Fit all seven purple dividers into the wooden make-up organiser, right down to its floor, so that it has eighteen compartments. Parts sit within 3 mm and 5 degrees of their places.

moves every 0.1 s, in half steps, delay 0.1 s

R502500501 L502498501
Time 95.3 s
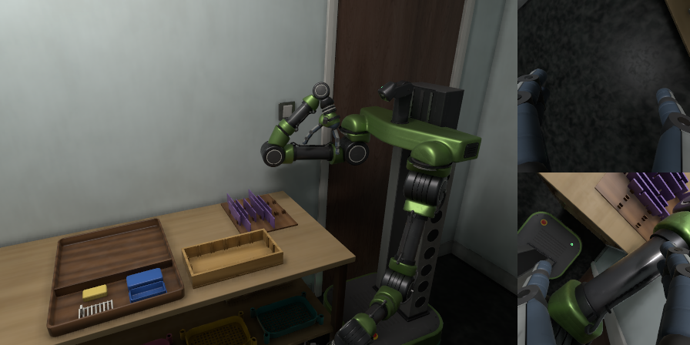C523 R567630628471594484409479537126t500425646i512574647m488574647e514641637 L544774451454582465502540592126t500575645i512426647m488426647e625729519

R502496501 L502496501
R502488501e501494498 L500488500e498490499
R501478502e500482500 L500478500e498478499
R501466502e500470500 L500464500e498464499
R503456503e501460498 L501454502e498454499
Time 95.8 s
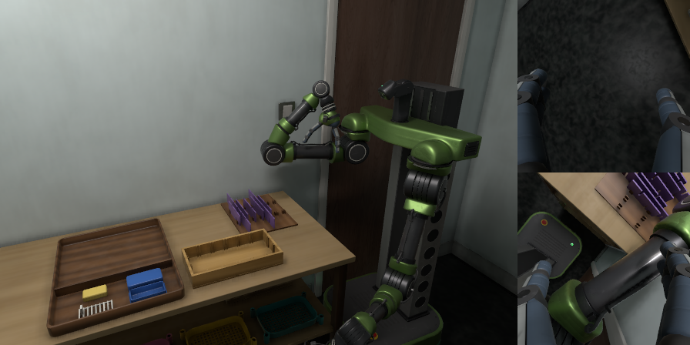C523 R567627628471594484409479537126t500425646i512574647m488574647e515637637 L544771451454582465502540592126t500575645i512426647m488426647e625726519

R504444501e501448498 L501442502e498448499
R502434501e501440498 L501434502e498446499
R502438501e501442498 L502438501e499446498
R502444501e501448498 L500444500e499446498
R501448502e501452498 L500448500e499446498
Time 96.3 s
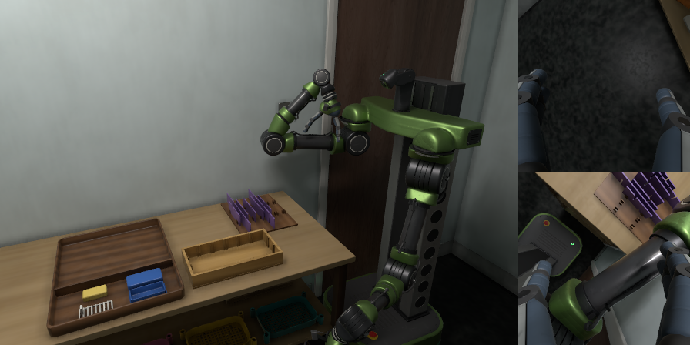C523 R567614628471594484409479537126t500425646i512574647m488574647e515625637 L544759451454582465502540592126t500575645i512426647m488426647e625715519

R501448502e501452498 L500446500e498446499
R501446502e501452498 L502444501e498446499
R502446501e501450498 L502444501e498446499
R502448501e501452498 L502446501e498446499
R502448501e501452498 L502446501e498446499
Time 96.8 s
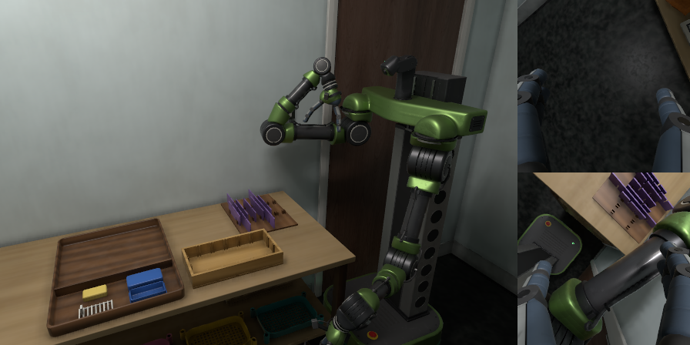C523 R567604628471594484409479537126t500425646i512574647m488574647e515615637 L544748451454582465502540592126t500575645i512426647m488426647e625706519

R502446501e501450498 L500446500e498446499
R503444503e501448498 L500444500e498446499
R503448503e501452498 L499448502e498448499
R503450503e501454498 L501448502e498448499
R502450501e501456498 L501448502e500448500
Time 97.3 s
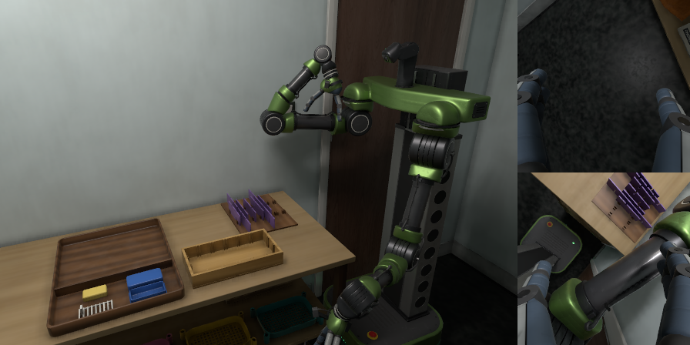C523 R567593628471594484409479537126t500425646i512574647m488574647e515604637 L544737451454582465502540592126t500575645i512426647m488426647e625694519

R502448501e501452498 L502446501e498448499
R502448501e501452498 L502446501e499448498
R502448501e501454498 L502448501e499448498
R501448502e501452498 L502446501e498448499
R501450502e501454498 L502450501e498448499
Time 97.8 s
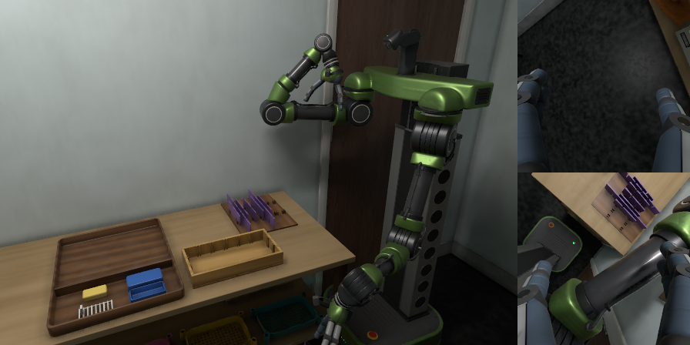C523 R567581628471594484409479537126t500425646i512574647m488574647e515593637 L544725451454582465502540592126t500575645i512426647m488426647e625683519

R503454503e501458498 L502454501e498448499
R504462501e501466498 L502462501e498448499
R502472501 L500472500e498462499
Le498478499
L501492502
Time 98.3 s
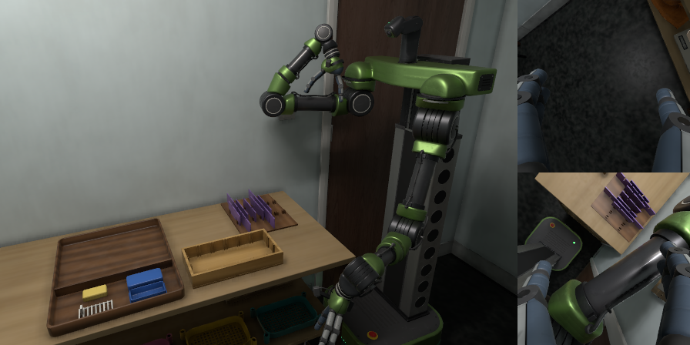C523 R567573628471594484409479537126t500425646i512574647m488574647e515583637 L544717451454582465502540592126t500575645i512426647m488426647e625672519

hold
hold
hold
R503496503 L502494501
R503490503e500494500 L500488500e499490498
R503480503e501484498 L500478500e499480498
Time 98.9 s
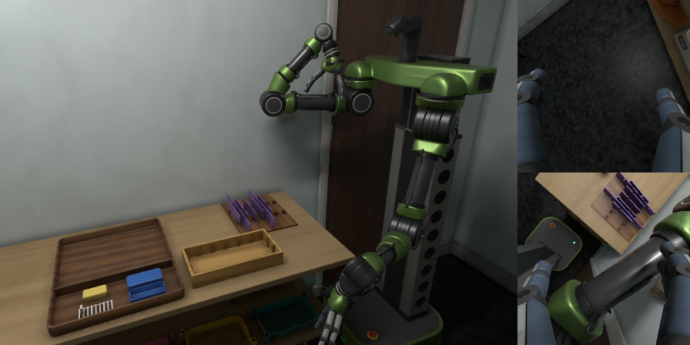C523 R567573628471594484409479537126t500425646i512574647m488574647e515583637 L544717451454582465502540592126t500575645i512426647m488426647e626672519

R504468501e501472498 L500466500e499466498
R504456501e501462496 L502456501e498456499
R502446501e501450496 L502446501e498450499
R501436502e501442498 L502436501e499448498
R501438502e501444498 L502438501e499448498
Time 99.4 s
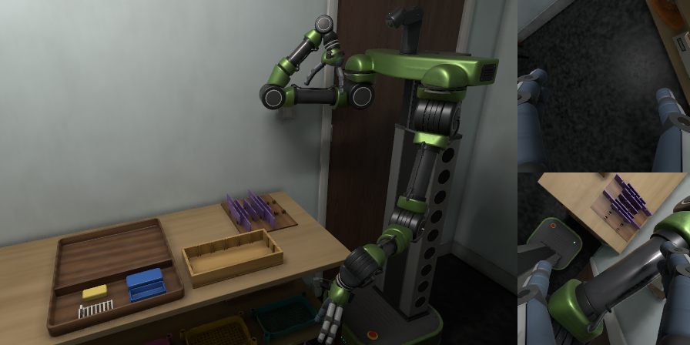C523 R567564628471594484409479537126t500425646i512574647m488574647e515576637 L544708451454582465502540592126t500575645i512426647m488426647e625665519

R501444502e501448498 L502442501e498448499
R502448501e501454498 L501448502e498448499
R502448501e501452498 L501446502e498448499
R504450501e501454498 L501448502e498448499
R503448503e501452498 L502448501e499448498
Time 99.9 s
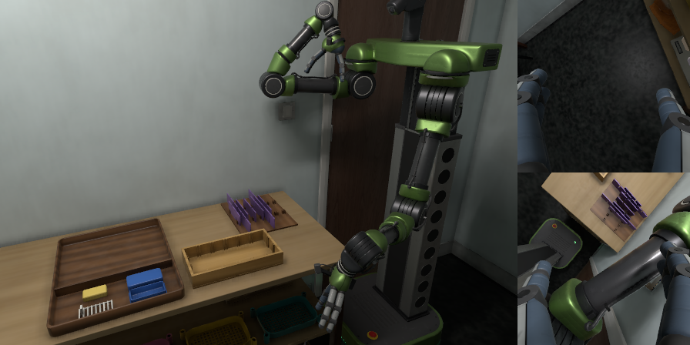C523 R567551628471594484409479537126t500425646i512574647m488574647e515561637 L544695451454582465502540592126t500575645i512426647m488426647e625652519

R503450503e501454498 L502450501e499448498
R501448502e501452498 L502446501e499448498
R502450501e501454496 L500448500e499448498
R502448501e501452496 L500446500e499448498
R504450501e501454498 L502450501e498448499
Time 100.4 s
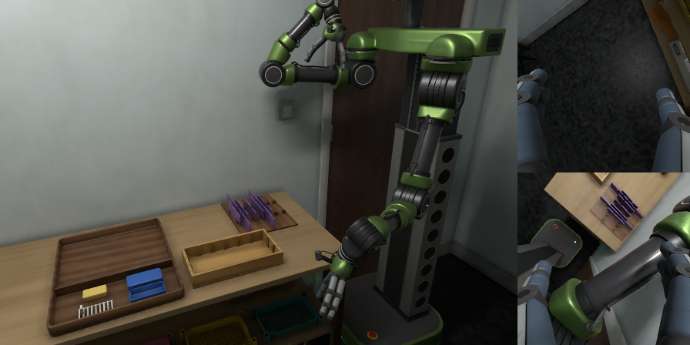C523 R567540628471594484409479537126t500425646i512574647m488574647e515550637 L544684451454582465502540592126t500575645i512426647m488426647e625641519

R503448503e501454498 L501448502e498448499
R503448503e501454498 L501448502e498448499
R503448503e501454498 L501446502e498448499
R501448502e501454498 L502446501e499448498
R502448501e501454496 L502446501e499448498
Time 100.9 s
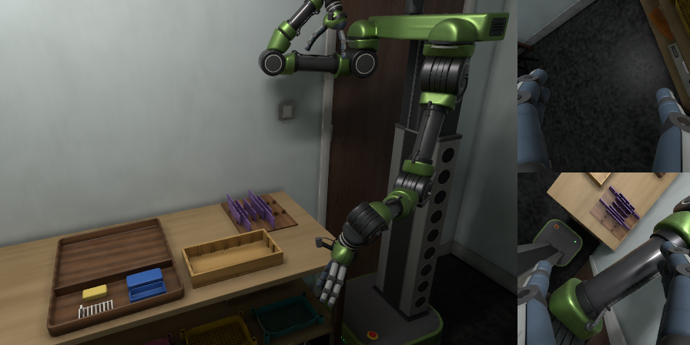C523 R567530628471595484409479537126t500425646i512574647m488574647e515541637 L544674451454582465502540592126t500575645i512426647m488426647e625632519

R502450501e501456496 L502448501e499448498
R504450501e501454496 L502448501e498448499
R503450503e501456498 L502450501e498448499
R503454503e501460498 L502454501e498448499
R503464503e501468498 L501464502e498450499
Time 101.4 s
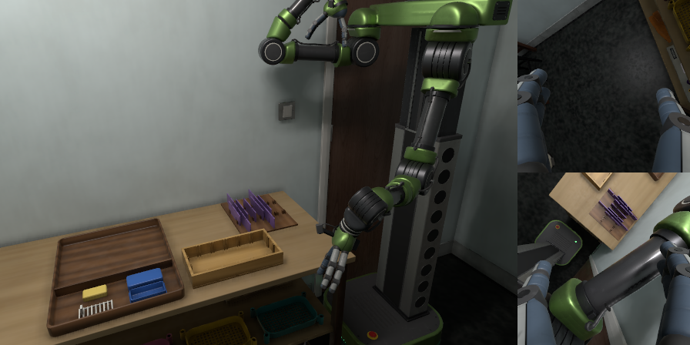C523 R567519628471595484409479537126t500425646i512574647m488574647e515530637 L544663451454582465502540592126t500575645i512426647m488426647e625621519

R501476502 L501476502e498464499
hold
R502494501 L502494501
hold
hold
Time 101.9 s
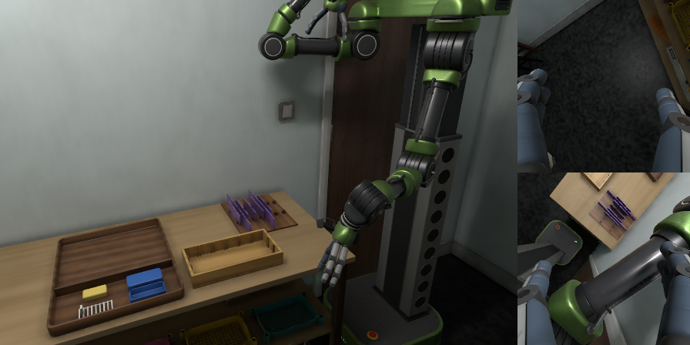C523 R567515628471594484409479537126t500425646i512574647m488574647e514526637 L544659451454582465502540592126t500575645i512426647m488426647e625614519

hold
hold
R502506494497498495500 L506500500496506499500t500494500i500506500m500506500
R499514483493496490500 L513506497490516499500t500488500i500512500m500512500
R494528463483492479500 L522516496482530497500t500488500i500512500m500512500
R489540445476490468500 L531524494476542495500t500489500i500511500m500511500
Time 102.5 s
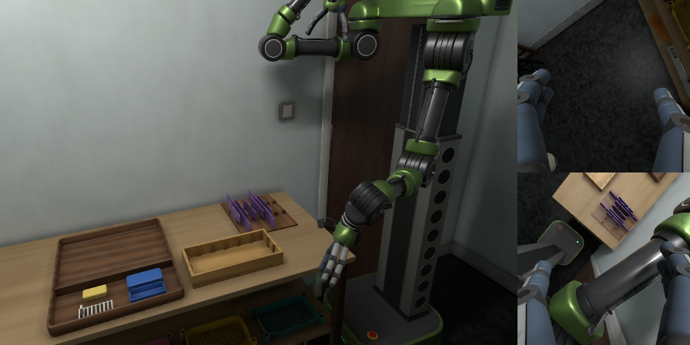C523 R567517626475595481408483536126t500425646i512574647m488574647e515532636 L545660450453581465508543590115t500567646i512435647m488435647e626615520

R485554427470490460500 L539528494471552492500t500489500i500511500m500511500
R483564414464490457500 L545528494470558489500t500489500i500511500m500511500
R482572408460494458500 L547528497470562487500t500489500i500511500m500511500
R483578406458498459500 L548526499473564484500t500489500i500511500m500511500
R482582410459502461500 L548524501474564482500t500489500i500511500m500511500
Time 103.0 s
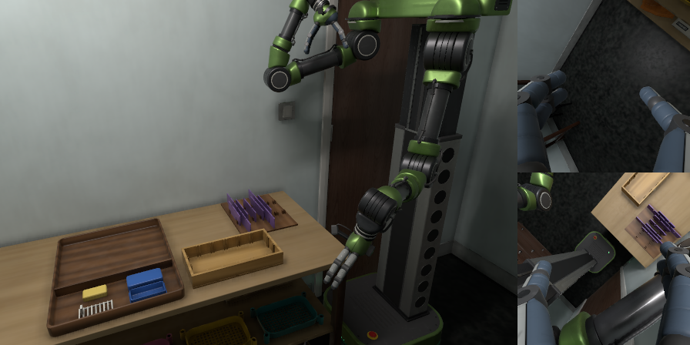C523 R564528610503592461406516529126t500425646i512574647m488574647e522561633 L552666449445577469540557572086t500552646i512449647m488449647e630616522

R481588414462504466500 L549522503476564481500t500489500i500511500m500511500
R480592417464508471500 L549518503478566481500t500489500i500512500m500512500
R480598424467510478500 L549514501481566480500t500488500i500512500m500512500
R483602429469512483500 L548512499481566480500t500488500i500512500m500512500
R483608435474512490500 L549510497481566478500t500488500i500512500m500512500
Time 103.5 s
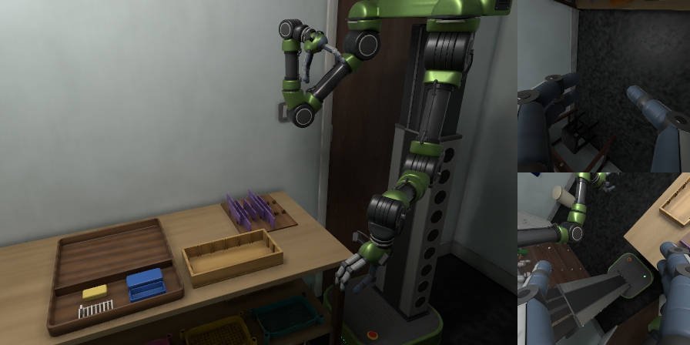C523 R560547591523574437414546523126t500425646i512574647m488574647e548598634 L562671449443580483574559532053t500536646i512465647m488465647e632617523

R486610440476512495500 L547506497481566478500t500487500i500513500m500513500
R487614444479512502500 L545504494483566479500t500487500i500513500m500513500
R490614447479510507500 L543502494483566479500t500495499i500504499m500504499
R490614447480508511500 L541500493483566479500t500488496i500510497m500510497
R490614445481506515500 L540498492483566479500t500496499i500503499m500503499
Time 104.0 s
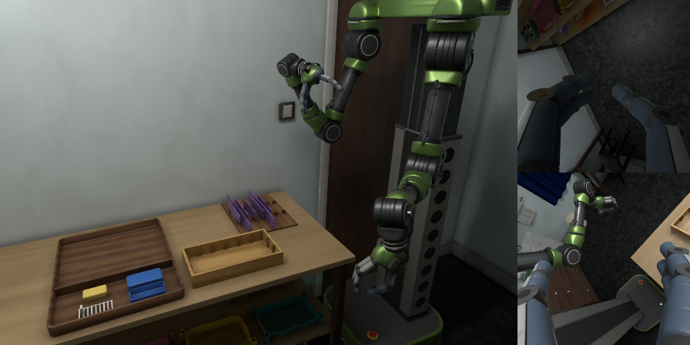C523 R556573575519559422418553520126t500425646i512574647m488574647e584618641 L573673448453588499586546479019t500518646i512482647m488482647e633617524

R491612443482504520500 L538500492485566479500t500488496i500509498m500509498
R492610442483502522500 L538500492485566479500t500502501i500500501m500500501
R492608440485502525500 L538502492485566479500t500496499i500503499m500503499
R493608438487502525500 L538502492485566479500t500506503i500497502m500497502
R495610436490502526500 L538504492486566477500t500504502i500498501m500498501
